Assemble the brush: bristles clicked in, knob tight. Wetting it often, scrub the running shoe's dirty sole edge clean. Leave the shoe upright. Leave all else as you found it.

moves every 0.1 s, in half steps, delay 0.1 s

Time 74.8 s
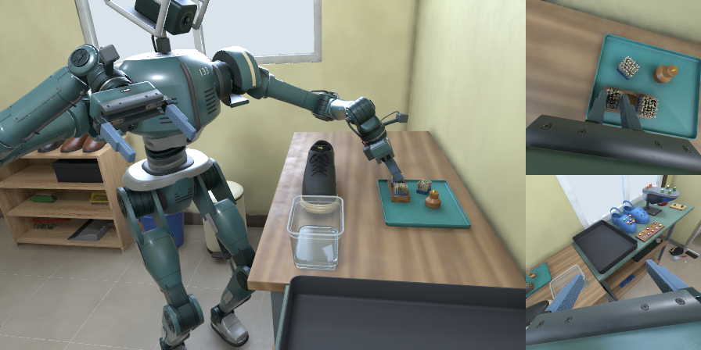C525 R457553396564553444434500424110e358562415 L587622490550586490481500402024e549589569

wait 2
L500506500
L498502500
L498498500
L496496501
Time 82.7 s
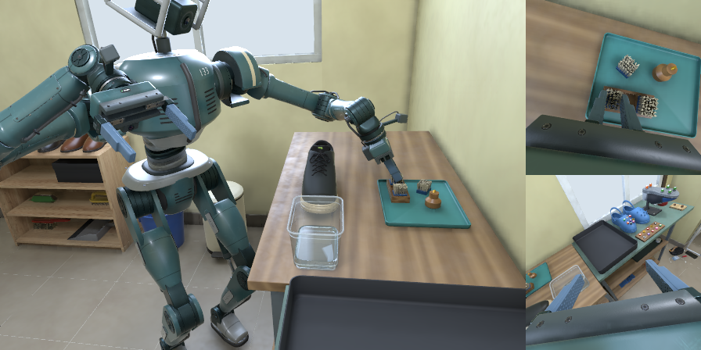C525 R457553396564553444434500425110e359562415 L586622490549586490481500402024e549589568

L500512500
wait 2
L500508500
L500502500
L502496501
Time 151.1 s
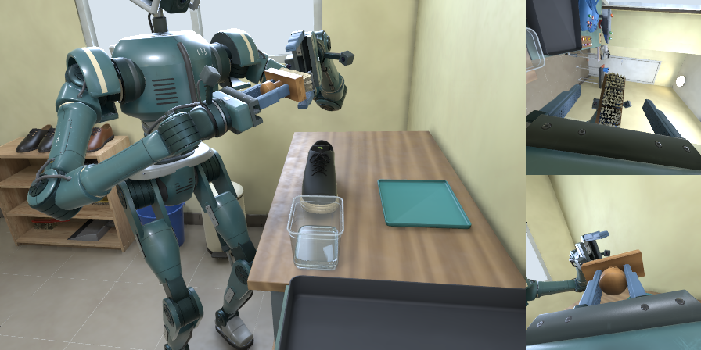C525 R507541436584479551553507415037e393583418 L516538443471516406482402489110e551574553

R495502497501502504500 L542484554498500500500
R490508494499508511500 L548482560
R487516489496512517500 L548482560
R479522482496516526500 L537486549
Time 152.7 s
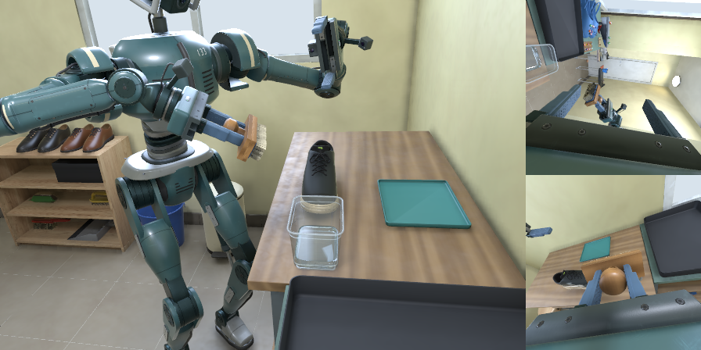C525 R486560420584554502492516402037e366543411 L529534460471516406482402489110e551569572

R466526478494520534500
R464524480496520532500e506476499
R464524478496520532500
R464524478496520532500
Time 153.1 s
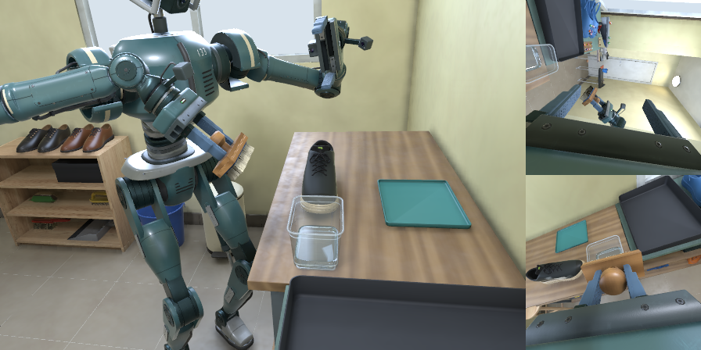C525 R478566415568573488473508404037e368538411 L529534460471516406482402489110e551570572

R464524478496522532500
R462524479494522532500
R462522479494520532500
R462522480496520532500
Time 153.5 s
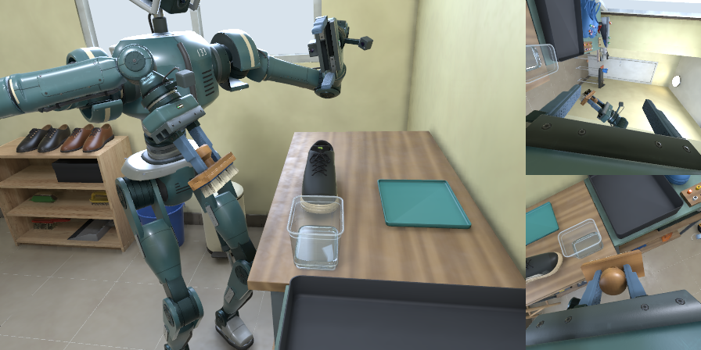C525 R470571411545586476458497409037e372535410 L529534460471516406482402489110e551570572

R462522480496522532500
R463520482496520532500
R465518482495518530500
R474512486495514522500
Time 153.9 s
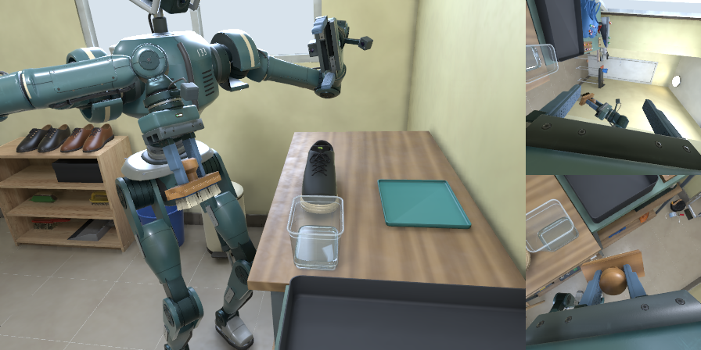C525 R462576407520593468447483417037e378532409 L529534460471516406482402489110e551570572

R484508492497510513500
R491504498499506506500
hold
hold
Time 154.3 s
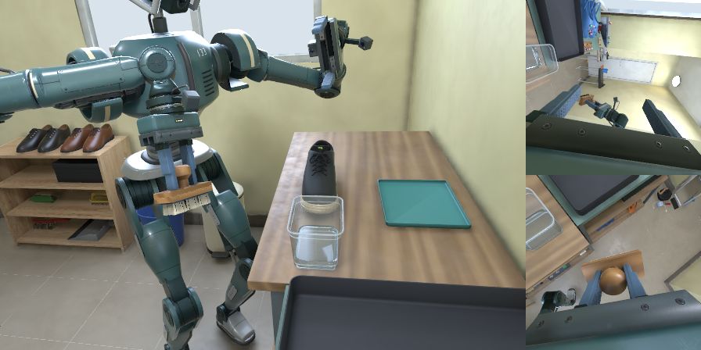C525 R459577406512593467444479420037e379532409 L529534460471516406482402489110e551570572

hold
B499503503
B496508509
B493514516
B491519522
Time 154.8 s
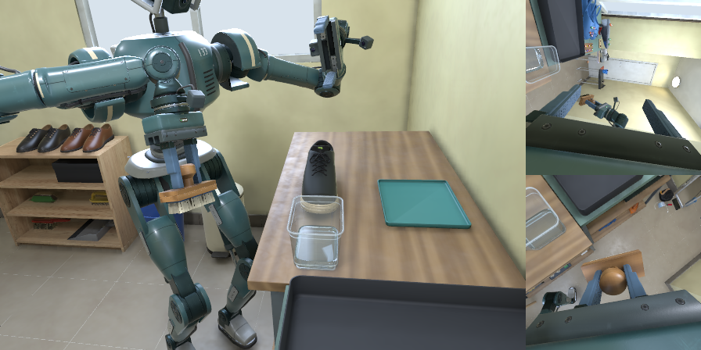C525 R464577410514593467446479418037e384532411 L532534465473516405482402489110e551570578

B489524527
B486528532
B484531536
L500500502 B483533539
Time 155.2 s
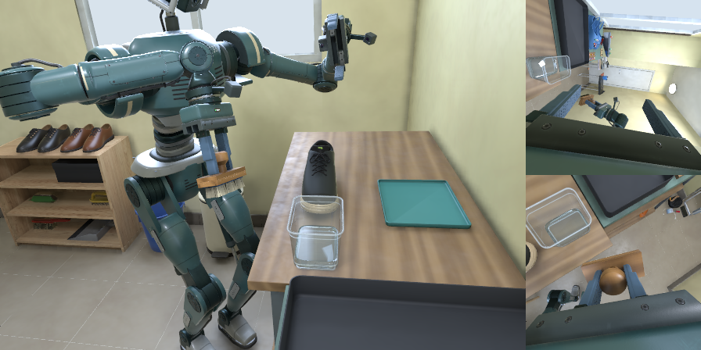C525 R480577426516593469454479414037e400532419 L543534487482516403483402487110e552570601

R500498500 B483534540
B483535541
B483535541
B483535540
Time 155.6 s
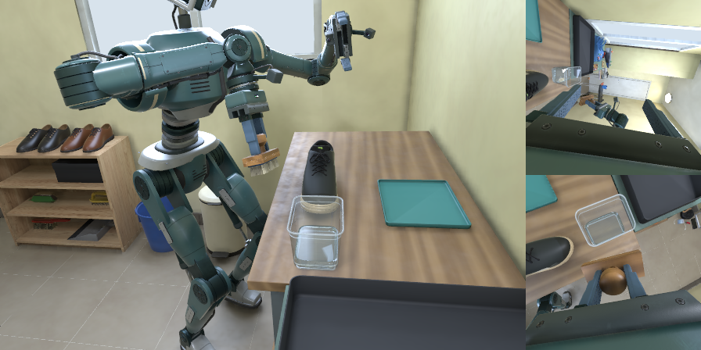C525 R497577445520593470464479409037e416532429 L553534513493516402485402486110e550570624

B484532537
B485529534
B487525530
B490521524
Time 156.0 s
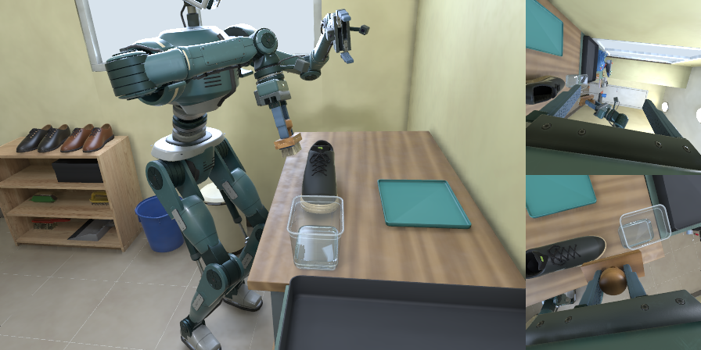C525 R513577470523593473475479406037e437532446 L561534544504516401487402484110e543570657

B493516518
B495511513
B497505507
hold
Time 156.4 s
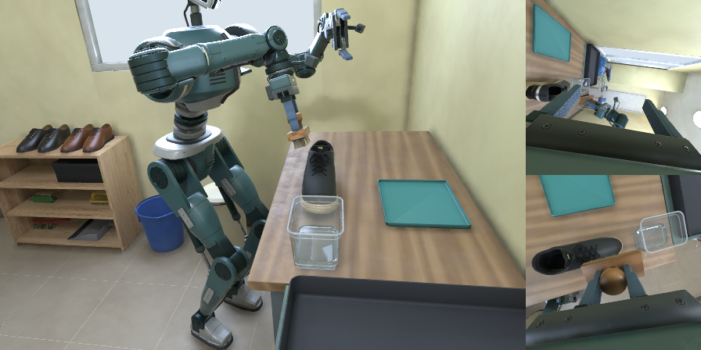C525 R518577479524593474479479405037e443532451 L563534555509515402488402484110e540570667

hold
hold
hold
hold
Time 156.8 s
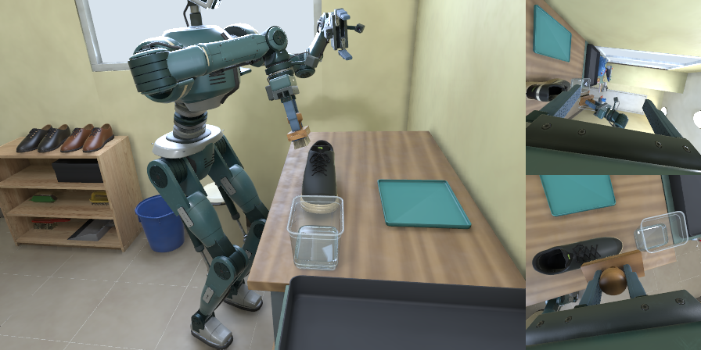C525 R518577478524593474479479405037e443532451 L562534554508516402487402483110e540570666

hold
R501502485502500500500 L498506492503496503500
R503506470504500499500 L497514486508492506500
R505512445506500499500 L491524473514486513500
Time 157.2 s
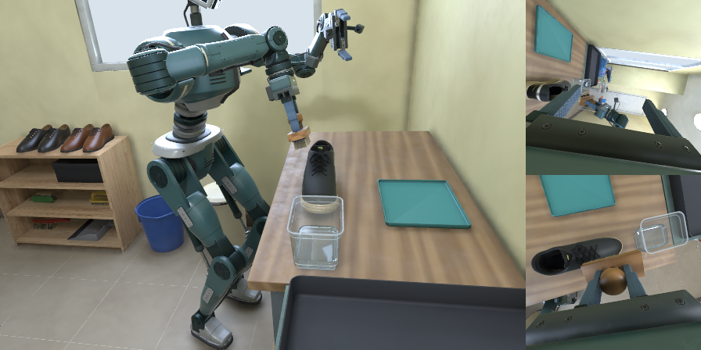C525 R518577475524594475479480404037e441533450 L562535553511518402490402481110e541569666

R507514426507498496500 L487532464517482518500
R508516414509498496500 L488538460517478520500
R509518409509498496500 L488540460520476522500
R510518407510498498500 L486540460520476522500
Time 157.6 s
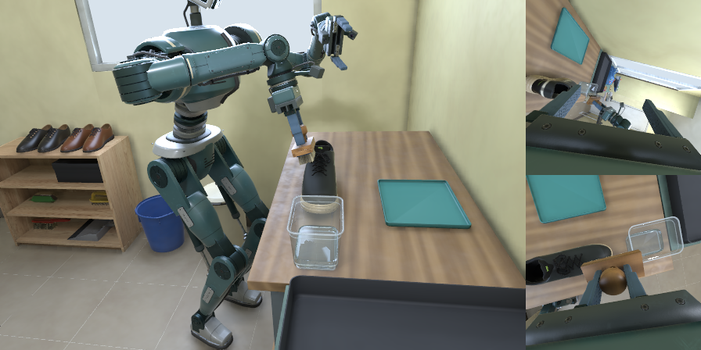C525 R520580460527594481479486403037e435536449 L560542546520531407506405469110e545568660

R510518407510498498500 L486540458520476522500
R508516407507498496500 L486540458522476521500
R509516409507498496500 L484540459522476521500
R510516413509500496500 L484540459520476522500
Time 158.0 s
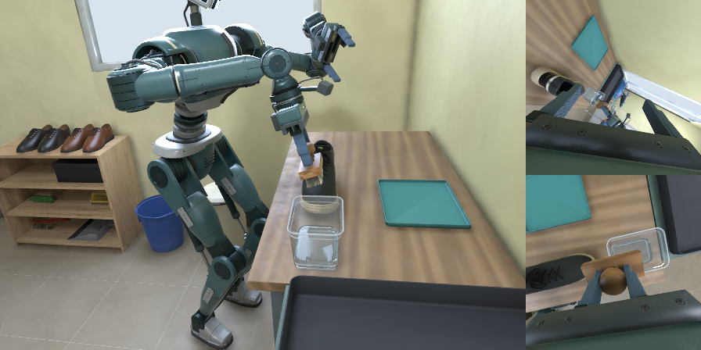C525 R521585438529595489481494402037e431540448 L556551536530551420529415457110e552566640

R509516420507500496500 L484542461520476524500
R506512439505498497500 L484540461520476522500
R505506460 L482538461520476522500
R502502481e506494501 L482538461520476522500
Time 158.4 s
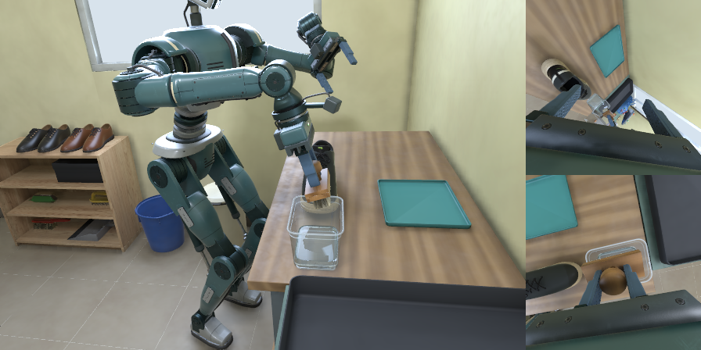C525 R523588425531595493482499402037e433541448 L553559528533565432548426453110e554565627

R501500496500500500500 L482538461522478521500
L480540462522478521500
L480540462520476522500
L482536461520476522500
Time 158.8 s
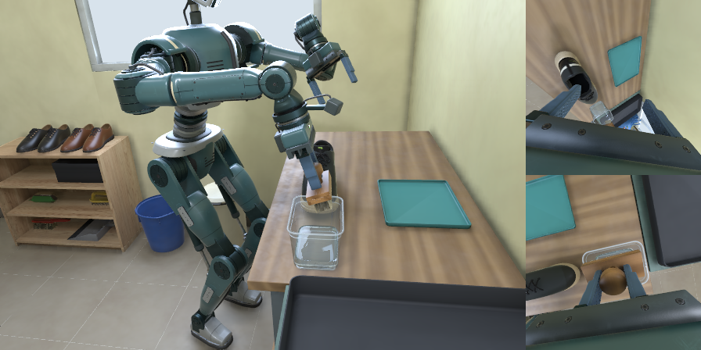C525 R523588423531595493482499402037e434541449 L549568520531581450568444452110e553562610

L480536462520476522500
L480536462520476522500
L480536462519476520500
L478536462517476520500
